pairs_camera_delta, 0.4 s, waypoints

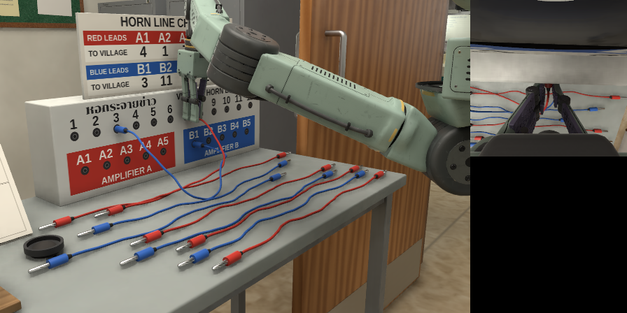R -96 -103 1121, -8 95 31, 63 -19 75, 12. Base. Camera 324, -1 -97 -25

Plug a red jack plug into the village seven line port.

position x=+2 y=-1 z=-1 rotation rx=+1.0 ry=-0.1 rz=+0.5 grip=+11 | base forward=+0 left=+0 turn_left=+0.0
